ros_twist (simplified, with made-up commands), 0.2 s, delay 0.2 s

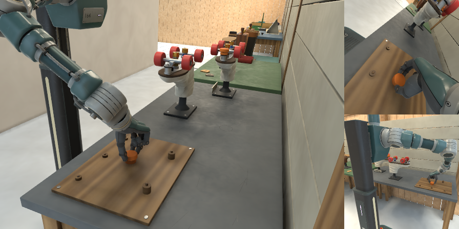R 482 -353 789, 1 0 -100, 10 100 0, 33, tips 15 23 124, 24 70 125, 6 71 125, -10 40 65, -21 39 58. Base. Camera 814 -921 1199, -32 86 -40, 93 36 5

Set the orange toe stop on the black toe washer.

twist: {linear: {x: 0.002, y: -0.002, z: 0.032}, angular: {x: 0.00, y: 0.00, z: 0.00}}
gripper: {position: 0.017}
thumb: {thumb_x: -0.006, thumb_y: -0.051, thumb_z: 0.029}
index: {index_x: 0.001, index_y: 0.030, index_z: 0.014}
middle: {middle_x: 0.005, middle_y: 0.025, middle_z: 0.017}
ring: {ring_x: 0.000, ring_y: 0.000, ring_z: -0.005}
little: {little_x: 0.000, little_y: 0.000, little_z: 0.000}
cmd_vel: {linear: {x: 0.000, y: 0.000}, angular: {z: 0.00}}
